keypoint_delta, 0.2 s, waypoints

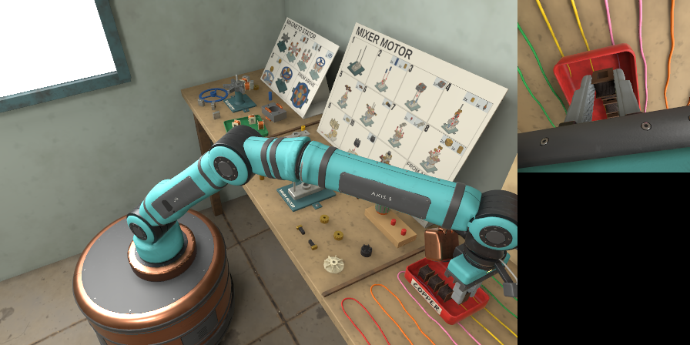R 387 735 470, 0 100 0, -91 0 -42, 25. Camera 802, -4 63 78, 100 7 0

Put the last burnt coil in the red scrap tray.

R501524501477501489522501511
